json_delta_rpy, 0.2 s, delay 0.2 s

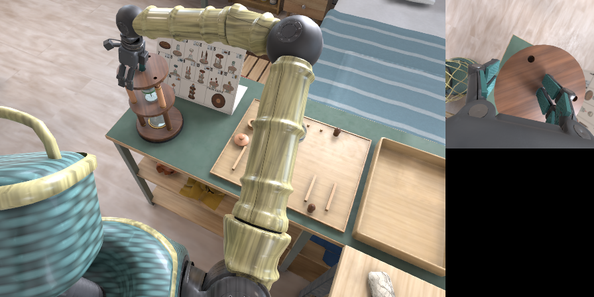R 770 139 337, 7 28 -96, 96 -27 -1, 82. Camera 1 -215 1065, 54 3 -84, 3 -100 -2

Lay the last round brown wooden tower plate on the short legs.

{"arm": {"grip": 0.65}}
